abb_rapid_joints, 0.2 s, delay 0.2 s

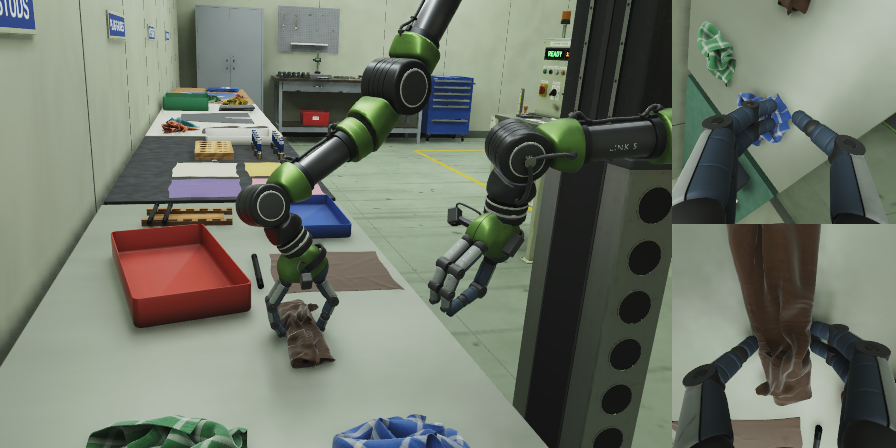R joints -25 26 36 15 -99 21, 449 -19 837, 0 0 -100, 100 2 0, 56, tips 0 -36 145, 12 37 147, -12 37 147. L joints -8 -42 125 10 -83 31, 271 206 971, 58 13 -81, -71 -41 -57, 17, tips 0 17 146, 12 -16 146, -12 -16 147. Torso joints 832. Base. Camera 609 937 1316, -21 -93 -29, -98 21 4
T_ROB_R: MoveAbsJ [-24.9,26.0,36.3,15.2,-99.2,21.3], vmax, fine, tool0;
T_ROB_R: g_MoveTo 55.9;
T_ROB_R: Set_thumb [0.0,-36.2,145.4];
T_ROB_R: Set_index [11.5,36.8,146.5];
T_ROB_R: Set_middle [-11.5,37.0,146.6];
T_ROB_L: MoveAbsJ [-8.0,-42.1,125.2,9.5,-82.6,30.6], vmax, fine, tool0;
T_ROB_L: g_MoveTo 16.5;
T_ROB_L: Set_thumb [0.0,17.4,145.8];
T_ROB_L: Set_index [11.5,-16.1,146.4];
T_ROB_L: Set_middle [-11.5,-16.3,146.6];
Set_torso [831.7];
Set_base [0.0,0.0,0.0];

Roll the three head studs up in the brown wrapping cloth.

T_ROB_R: MoveAbsJ [-24.6,27.0,34.3,15.1,-98.6,20.9], vmax, fine, tool0;
T_ROB_R: g_MoveTo 32.8;
T_ROB_R: Set_thumb [0.0,-30.2,145.5];
T_ROB_R: Set_index [11.5,29.4,146.5];
T_ROB_R: Set_middle [-11.5,29.6,146.6];
T_ROB_L: g_MoveTo 16.6;
T_ROB_L: Set_thumb [0.0,17.3,145.8];
T_ROB_L: Set_index [11.5,-16.9,146.7];
T_ROB_L: Set_middle [-11.5,-16.5,146.7];
Set_base [-0.1,0.1,0.0];
